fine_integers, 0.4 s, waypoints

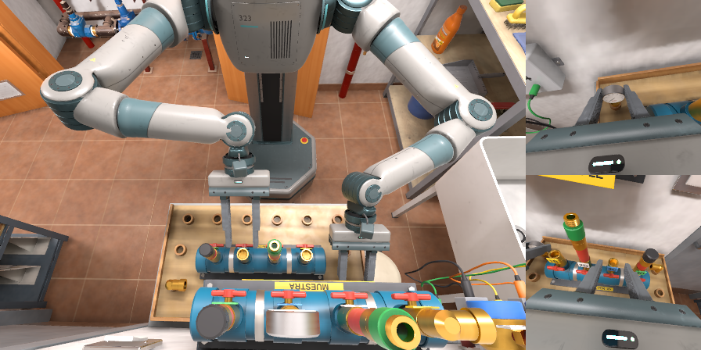R 713 -32 177, 75 3 -66, 3 -100 0, 51. L 800 243 74, 79 2 -62, 3 -100 1, 49. Base. Camera 835 49 796, -43 -6 -90, -5 100 -4
71317,-3242,17688,-28469,-501,-12963,5108,80015,24257,7444,-28181,-448,-13690,4872,0,0,0

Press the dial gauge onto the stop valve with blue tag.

67240,-10502,17656,-28492,-434,-12876,6408,80032,24260,9790,-28153,-511,-13678,3882,54,24,3
